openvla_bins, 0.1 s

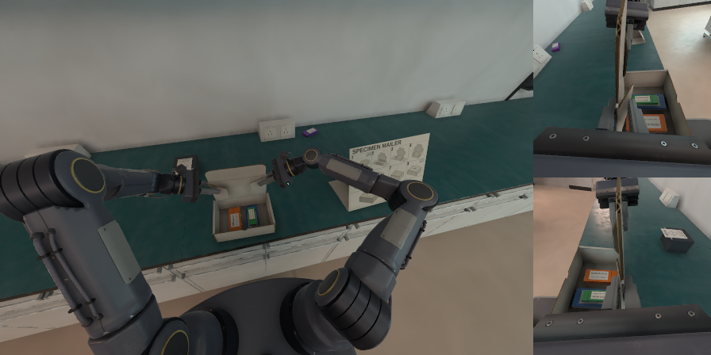R -24 17 719, -87 39 31, -20 -85 49, 8. L -195 44 697, 83 13 54, 19 85 -50, 18. Base. Camera 741, 0 -66 -75

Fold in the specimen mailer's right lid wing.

128 133 125 138 126 132 15 129 133 126 140 126 129 107 128 128 128
